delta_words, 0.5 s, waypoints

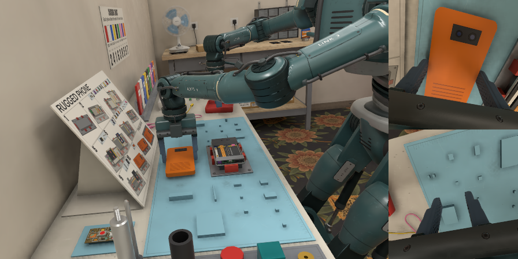R 60 315 1104, 0 100 0, 3 0 -100, 40. L -78 385 813, 0 100 -1, 100 0 5, 80. Base. Camera 408, -3 35 94, 100 9 0

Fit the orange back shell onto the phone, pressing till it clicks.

R right 0 tipaway 0 L right 76 up 41 away 4 tipaway 1 close 4 B500500500
